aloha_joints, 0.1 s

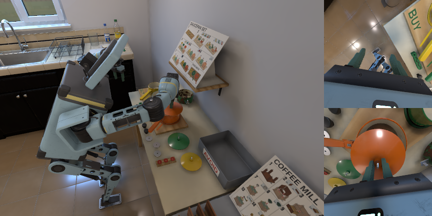R joints 132 9 -94 66 -81 92 -92, 600 -33 903, 0 -1 -100, 51 86 0, 21. L joints 128 99 -73 136 106 -106 -100, 300 424 935, -1 0 -100, 66 -75 -1, 70. Torso joints 314. Base. Camera 252 -892 1602, 24 75 -62, 95 -31 -1
[2.229, 1.729, -1.271, 2.372, 1.843, -1.850, -1.740, 0.64, 2.310, 0.156, -1.637, 1.160, -1.412, 1.601, -1.611, 0.19, 0.314, 0.000, 0.000, 0.000]

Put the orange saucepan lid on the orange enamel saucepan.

[2.228, 1.732, -1.272, 2.372, 1.843, -1.849, -1.742, 0.64, 2.311, 0.135, -1.635, 1.165, -1.412, 1.600, -1.584, 0.00, 0.314, 0.000, 0.000, 0.000]
